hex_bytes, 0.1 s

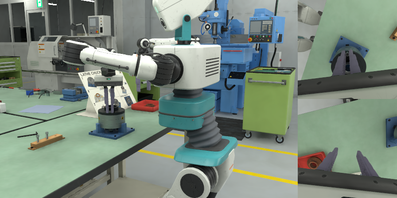R -31 277 1697, 0 100 0, -77 0 -64, 64. L -186 325 1369, 1 100 -1, -100 1 -8, 12. Base. Camera 1256, 0 20 98, 100 0 0

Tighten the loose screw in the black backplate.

8008008008008008007E48057FE80280B7FD84ECA3800800800
